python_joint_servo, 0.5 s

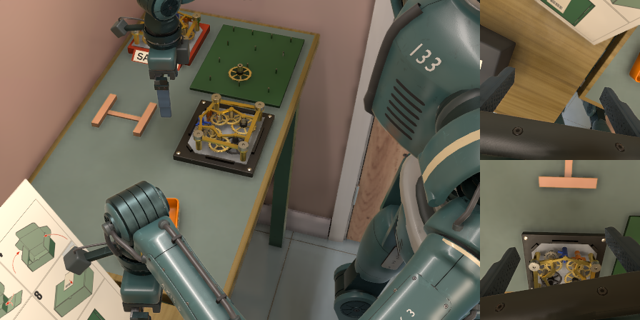R joints 67 51 -76 92 76 -87 40, 484 -281 113, -2 0 -100, 0 -100 0, 110. L joints 57 42 -61 102 67 -100 51, 456 204 137, 0 0 -100, 0 -100 0, 110. Torso joints 502. Base. Camera 331 665 940, 1 -68 -73, -100 -3 1
right.servo_j([1.166, 0.888, -1.333, 1.602, 1.330, -1.510, 0.695])
right.gripper.move(0.110)
left.servo_j([0.988, 0.740, -1.060, 1.780, 1.176, -1.738, 0.896])
left.gripper.move(0.110)
torso.move(0.502)
base.move(0.000, 0.000, 0.000)

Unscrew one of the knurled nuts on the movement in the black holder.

right.servo_j([1.083, 0.940, -1.289, 1.898, 1.279, -1.561, 1.499])
right.gripper.move(0.056)
